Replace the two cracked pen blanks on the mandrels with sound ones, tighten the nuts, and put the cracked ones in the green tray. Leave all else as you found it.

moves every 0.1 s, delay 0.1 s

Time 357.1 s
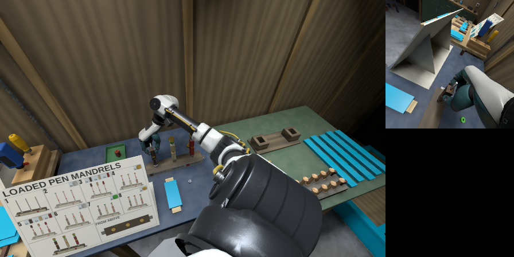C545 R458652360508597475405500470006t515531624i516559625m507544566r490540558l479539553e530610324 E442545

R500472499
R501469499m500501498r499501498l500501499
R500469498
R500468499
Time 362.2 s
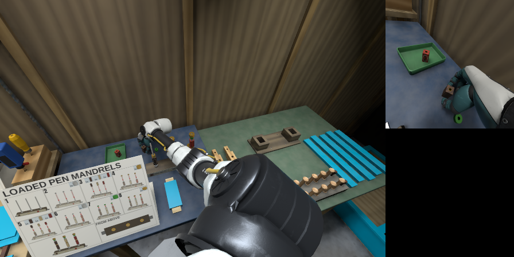C545 R438685389483597481426500567019t515523624i515570625m507544567r490541560l478540554e504617316 E442545

R500486498m499500505r500499505l500499504
R501475498
R502465498500496500500r500500502l501499503
R503462496500492500500m500500501r500500501
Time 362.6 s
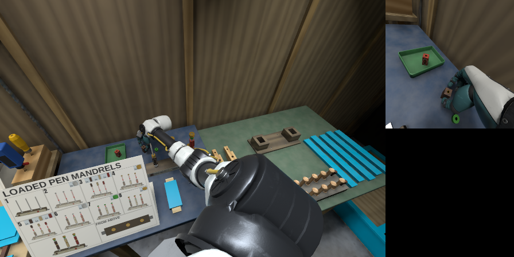C545 R438679389483597481426500567018t515524624i515570625m506543573r490540565l478539558e506617316 E442545

R506461491500486500500
R510461485500482500500
R513462480500480500500
R514463478500479500500
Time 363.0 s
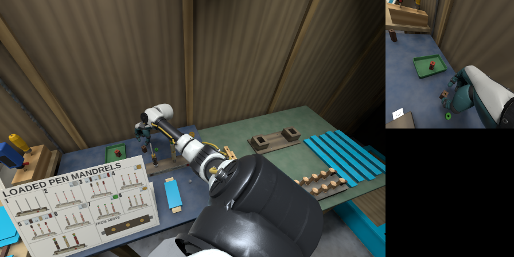C545 R441662384488597478413500549018t515524624i515570625m506543574r490540566l479539560e517616320 E442545

R516464476499479500500
R517463475499479500500
R517464475499479500500
R517465474499479500500
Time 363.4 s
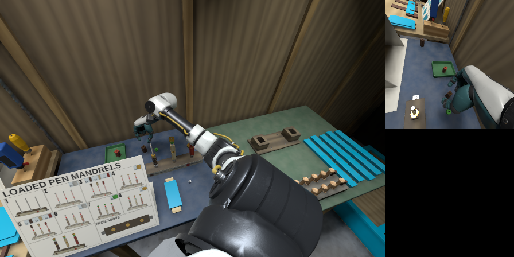C545 R447650376494597476403500526018t515524624i515570625m506543574r490540566l479539560e525612323 E442545

R516465475499479500500
R516467475499479500500
R515470477499479500500
R514477479499480500500
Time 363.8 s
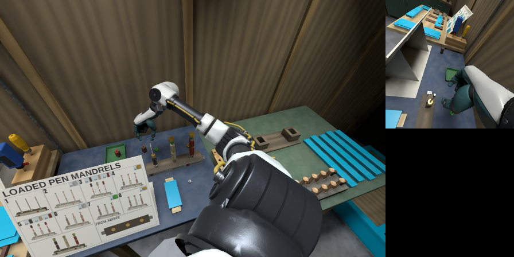C545 R453638366501597475400500498018t515524624i515570625m506543574r490540566l479539560e534605328 E442545

R511487483499480500500
R507500486499481500500
R503516492499488500500
R501527496
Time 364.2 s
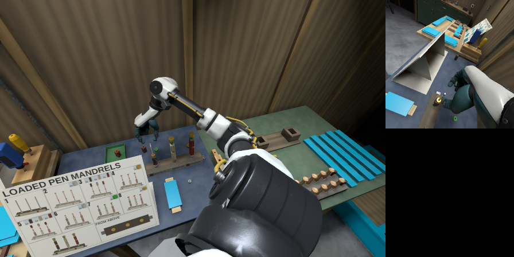C545 R457635360507597475404500472018t515524624i515570625m506543574r490540566l479539560e535602330 E442545

R501533499500499500500
R500533499
R500533499
R500530499
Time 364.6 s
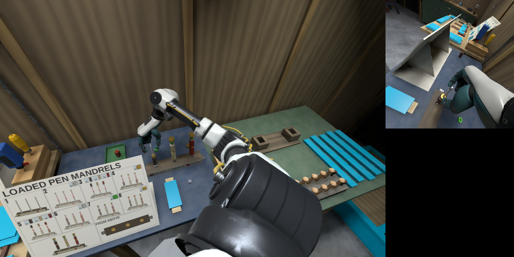C545 R458648360508597475405500470018t515524624i515570625m506543574r490540566l479539560e532608326 E442545

R500525498
R500518499
R500510499
R500502499
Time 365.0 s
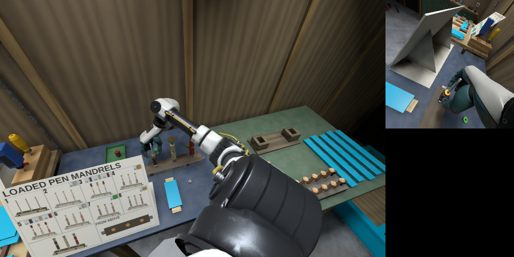C545 R458658360508597475405500470018t515524624i515570625m506543574r490540566l479539560e529612323 E442545

hold
hold
Ri500499500
Rt500504500i500495500
hold
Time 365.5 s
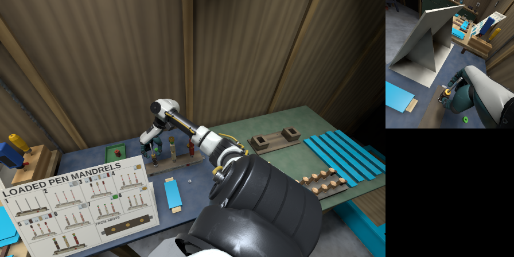C545 R458658360508597475405500470018t515524624i515570625m506543574r490540566l479539560e529612323 E442545

Ri500495500
Rt500503500i500495500
Rt500503500i501495500
Ri501494500
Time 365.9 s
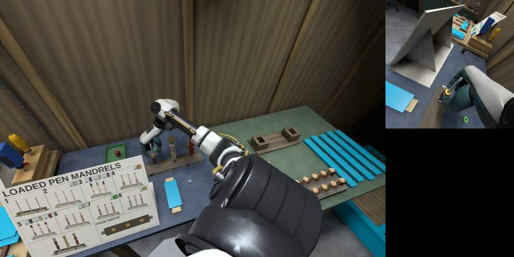C545 R458658360508597475405500470010t515528624i515564626m506543574r490540566l479539560e529612323 E442545

Rt500503500i501495500
Rt500503500i500495500
Rt500503500i500499499
Rt500501500
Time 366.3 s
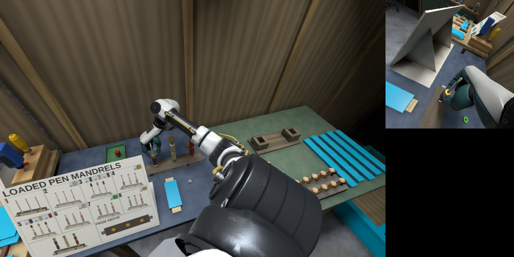C545 R458658360508597475405500470005t515531624i516559626m506543574r490540566l479539560e529612323 E442545

Rt500503499i501494498m500500499l500500499
Rt500504499i501492499m500500497r500500497l500500498
Rl501500497
Rm500500497r500500497
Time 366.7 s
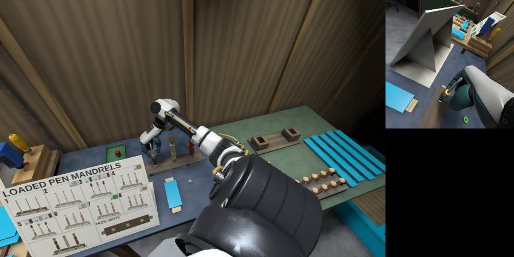C545 R458658360508597475405500470004t516532624i516558626m506543572r490540564l479539558e529612323 E442545

Rt500504499m500500497r500500497l501501498
Rm500500497l500501498
Rm500500497r500501498
R500497499t500505499r500501498l500501498
R500490499
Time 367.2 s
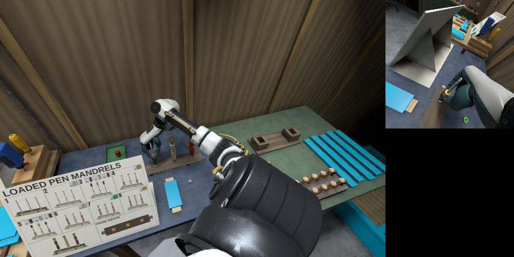C545 R458658360508597475405500470004t515532624i516558626m506544568r490541560l479540555e529612323 E442545

R500483499
R501478499
R501477499
R500476499
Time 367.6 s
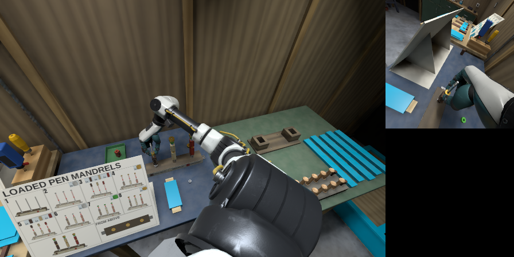C545 R458652360508597475405500470004t515532624i516558626m506544567r490541559l479541554e531610325 E442545

R500476499
R500476499
R500477499
R500477499
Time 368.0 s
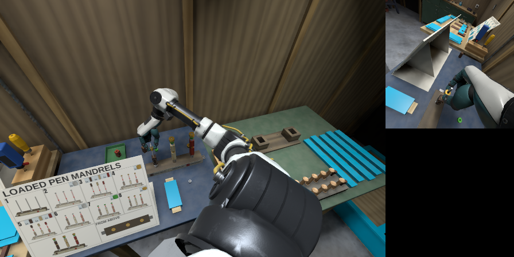C545 R458644360508597476405500470004t515532624i516558626m506544567r490541559l479541554e533606327 E442545

R500477499
R501477499
R500480499
R500487499
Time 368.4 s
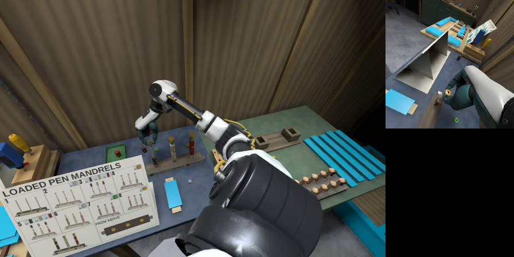C545 R458636360508597475405500470004t515532624i516558626m506544567r490541559l479541554e534604329 E442545

Rt500504499i500494498m500501499
R500498498i500497499
Rt500501501i500499501m500500508r500499507l500498506
Rm500499508
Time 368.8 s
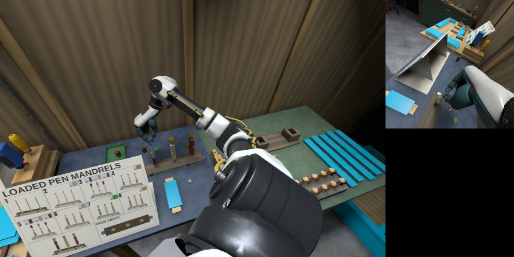C545 R458633360508597475405500470000t515537623i517550624m506544566r490541559l479541554e534602330 E442545

Rt500502501
Rt500504500
Rt500505500
hold
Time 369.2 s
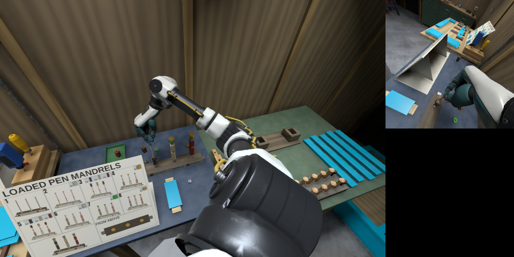C545 R458633360508597475405500470000t515538625i517551625m506543574r490540566l479539559e534602330 E442545

Rt500501500i500501500
Rt500493500i499507501
Rt500485500i499516501
Rt500483500i499518500
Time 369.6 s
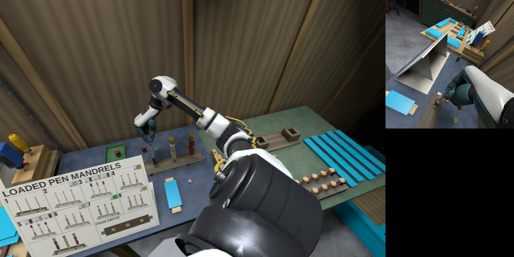C545 R458633360508597475405500470000t515536625i516556626m506543574r490540566l479539560e534602330 E442545

Ri499513499
hold
hold
hold
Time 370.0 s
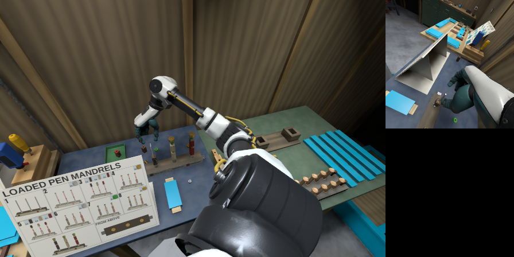C545 R458633360508597475405500470020t515522625i515571626m506543574r490540566l479539560e534602330 E442545

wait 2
R500503499
R500514499
R499524499
R499530498
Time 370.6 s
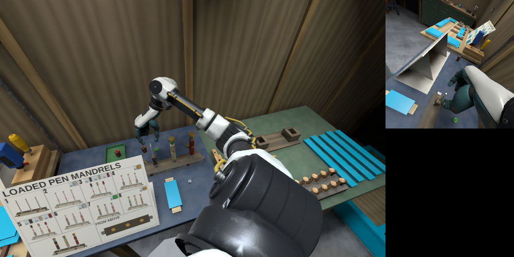C545 R458637360508597475405500470022t515521625i515572626m506543574r490540566l479539560e533605328 E442545

R500532499
R500534499
R500533499
R500532498
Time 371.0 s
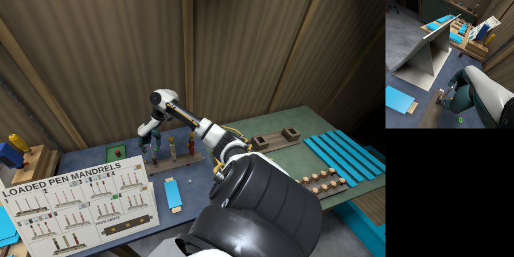C545 R458651360508596475405500470022t515521625i515572626m506543574r490540566l479539560e530610324 E442545

R500529498
R500523498
R500515499
hold
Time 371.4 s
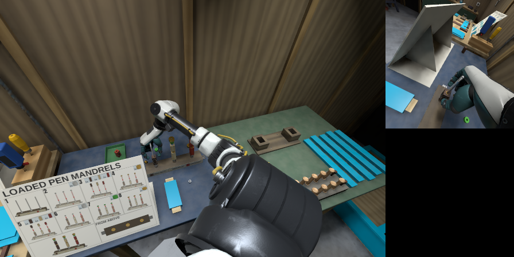C545 R458662360508597475405500470022t515521625i515572626m506543574r490540566l479539560e527614321 E442545

hold
hold
Rt500507500i500494500
hold
